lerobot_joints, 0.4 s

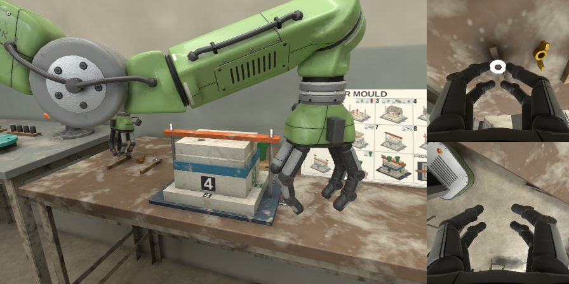R joints 30 -18 63 63 127 139 130, 423 -393 163, 0 0 -100, 84 -55 0, 48, tips 18 -32 147, 18 32 147, -18 31 147, -18 -31 147. L joints 33 -6 63 23 32 -111 108, 395 424 38, -20 -6 -98, 25 -97 0, 24, tips 18 20 146, 18 -20 146, -18 -12 144, -18 13 144. Torso joints 820. Base. Camera 78 -589 371, 59 76 -29, 78 -62 -4
{"right_j1.pos": 29.8, "right_j2.pos": -18.2, "right_j3.pos": 63.5, "right_j4.pos": 62.9, "right_j5.pos": 126.8, "right_j6.pos": 138.7, "right_j7.pos": 130.3, "right_grip.pos": 38, "right_thumb_x.pos": 18.4, "right_thumb_y.pos": -32.3, "right_thumb_z.pos": 146.9, "right_index_x.pos": 18.4, "right_index_y.pos": 31.7, "right_index_z.pos": 146.6, "right_middle_x.pos": -18.4, "right_middle_y.pos": 31.4, "right_middle_z.pos": 147.0, "right_ring_x.pos": -18.4, "right_ring_y.pos": -31.4, "right_ring_z.pos": 146.9, "left_j1.pos": 33.4, "left_j2.pos": -6.1, "left_j3.pos": 62.7, "left_j4.pos": 22.8, "left_j5.pos": 32.3, "left_j6.pos": -110.7, "left_j7.pos": 107.5, "left_grip.pos": 19, "left_thumb_x.pos": 18.4, "left_thumb_y.pos": 19.7, "left_thumb_z.pos": 146.2, "left_index_x.pos": 18.4, "left_index_y.pos": -20.2, "left_index_z.pos": 146.3, "left_middle_x.pos": -18.4, "left_middle_y.pos": -12.0, "left_middle_z.pos": 144.0, "left_ring_x.pos": -18.4, "left_ring_y.pos": 13.0, "left_ring_z.pos": 144.0, "t1.pos": 820.2, "forward.pos": 0.0, "left.pos": 0.0, "turn_left.pos": 0.0}

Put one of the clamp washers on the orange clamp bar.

{"right_j1.pos": 29.8, "right_j2.pos": -18.2, "right_j3.pos": 63.5, "right_j4.pos": 62.9, "right_j5.pos": 126.8, "right_j6.pos": 138.7, "right_j7.pos": 130.3, "right_grip.pos": 38, "right_thumb_x.pos": 18.4, "right_thumb_y.pos": -32.0, "right_thumb_z.pos": 147.2, "right_index_x.pos": 18.4, "right_index_y.pos": 32.0, "right_index_z.pos": 146.7, "right_middle_x.pos": -18.4, "right_middle_y.pos": 31.2, "right_middle_z.pos": 146.7, "right_ring_x.pos": -18.4, "right_ring_y.pos": -31.3, "right_ring_z.pos": 146.7, "left_j1.pos": 23.7, "left_j2.pos": -16.9, "left_j3.pos": 76.4, "left_j4.pos": 25.8, "left_j5.pos": 36.3, "left_j6.pos": -119.0, "left_j7.pos": 109.8, "left_grip.pos": 7, "left_thumb_x.pos": 18.4, "left_thumb_y.pos": 13.7, "left_thumb_z.pos": 144.2, "left_index_x.pos": 18.4, "left_index_y.pos": -11.5, "left_index_z.pos": 143.4, "left_middle_x.pos": -18.4, "left_middle_y.pos": -11.5, "left_middle_z.pos": 143.7, "left_ring_x.pos": -18.4, "left_ring_y.pos": 12.2, "left_ring_z.pos": 143.6, "t1.pos": 820.2, "forward.pos": 0.1, "left.pos": 0.1, "turn_left.pos": 0.0}
